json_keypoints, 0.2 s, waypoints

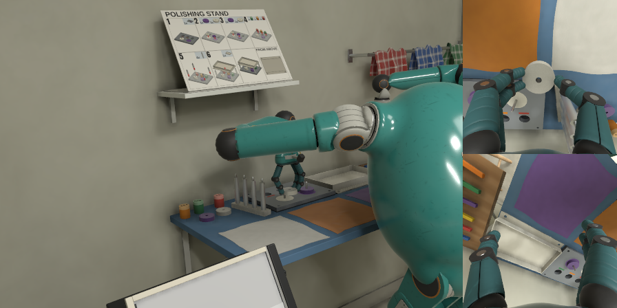R 464 -180 181, -1 0 -100, -73 68 1, 126, tips 0 -75 146, 12 74 147, -12 74 147. L 384 268 98, -2 -1 -100, -20 98 -1, 44, tips 0 31 145, 12 -30 147, -12 -30 147. Base. Camera -974 928 558, 93 -31 -21, -33 -94 -7
{"right": {"points": [464.7, -180.6, 300.8, 517.6, -230.0, 180.4, 410.4, -130.7, 181.2], "thumb": [0.0, -74.9, 145.6], "index": [11.5, 73.6, 146.7], "middle": [-11.5, 73.6, 146.7]}, "left": {"points": [385.6, 269.2, 218.2, 377.5, 299.7, 98.0, 390.1, 236.6, 98.4], "thumb": [0.0, 31.1, 145.3], "index": [11.5, -30.3, 146.8], "middle": [-11.5, -30.2, 146.7]}, "base": [0.0, 0.0, 0.000]}

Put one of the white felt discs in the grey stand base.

{"right": {"points": [464.5, -180.4, 301.4, 517.5, -229.7, 181.0, 410.3, -130.4, 181.8]}, "left": {"points": [416.7, 248.8, 218.4, 411.7, 272.1, 98.2, 418.8, 223.1, 98.6], "thumb": [0.0, 22.5, 143.5], "index": [11.5, -23.7, 145.8], "middle": [-11.5, -23.7, 145.7]}, "base": [-0.1, -0.3, 0.000]}
